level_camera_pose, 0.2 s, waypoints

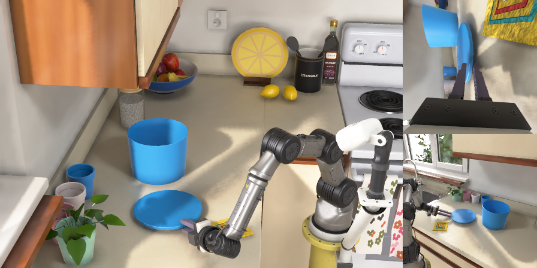R -40 1077 1470, -46 34 82, 16 94 -30, 16. Camera 1101, 0 47 88, 100 -1 0
R490769617454534582516594470016

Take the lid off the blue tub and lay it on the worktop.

R492768615457547577523588459036
